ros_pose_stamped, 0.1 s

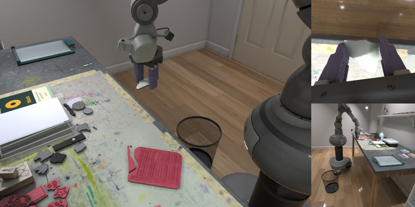R 491 -41 833, 1 -1 -100, -86 50 -1, 49. Camera 319 594 1215, 18 -79 -58, -98 -21 -1
pose: {position: {x: 0.4910, y: -0.0413, z: 0.8329}, orientation: {x: -0.497, y: 0.867, z: -0.006, w: 0.002}}
gripper: {position: 0.0493}

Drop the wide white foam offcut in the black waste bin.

pose: {position: {x: 0.4666, y: -0.0979, z: 0.8136}, orientation: {x: -0.497, y: 0.867, z: -0.015, w: -0.002}}
gripper: {position: 0.0486}
